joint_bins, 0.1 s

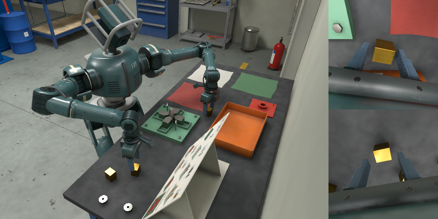R joints 115 34 -119 93 -70 76 12, 494 -174 70, 1 0 -100, 63 -78 1, 56. L joints 103 77 -104 117 -88 88 51, 380 354 32, 0 1 -100, -20 98 1, 56. Torso joints 312. Base. Camera 1116 -477 819, -66 48 -58, 59 81 -1

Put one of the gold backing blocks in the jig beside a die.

128 128 128 128 128 128 128 129 128 128 128 128 128 128 128 36 128 128 128 128
